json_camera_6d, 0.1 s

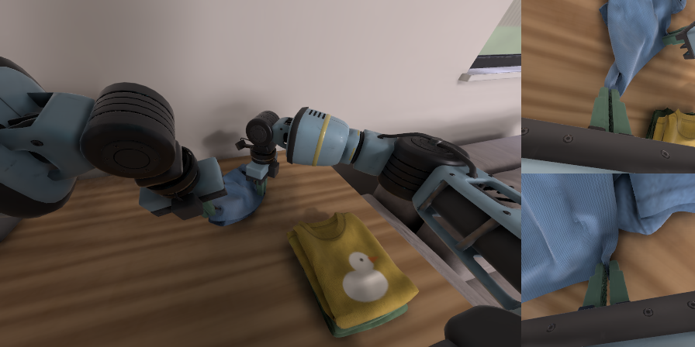R 3 54 552, -3 79 62, 44 -55 71, 6. L -106 73 346, 8 55 83, 95 -29 10, 2. Base. Head -16 38. Camera 1164, 0 -78 -62
{"right": {"position": [0.003, 0.054, 0.552], "rotation": [-0.897, -0.292, 0.333, 0.442, -0.546, 0.712], "gripper": 0.006}, "left": {"position": [-0.106, 0.073, 0.346], "rotation": [-0.298, -0.782, 0.547, 0.951, -0.295, 0.097], "gripper": 0.002}, "base": [0.000, 0.000, 0.000], "head": [-0.275, 0.668]}

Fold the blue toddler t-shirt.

{"right": {"position": [-0.003, 0.028, 0.530], "rotation": [-0.827, -0.418, 0.376, 0.553, -0.481, 0.680], "gripper": 0.001}, "left": {"position": [-0.135, 0.053, 0.346], "rotation": [-0.365, -0.763, 0.534, 0.922, -0.378, 0.090], "gripper": 0.001}, "base": [0.000, 0.000, 0.000], "head": [-0.275, 0.668]}
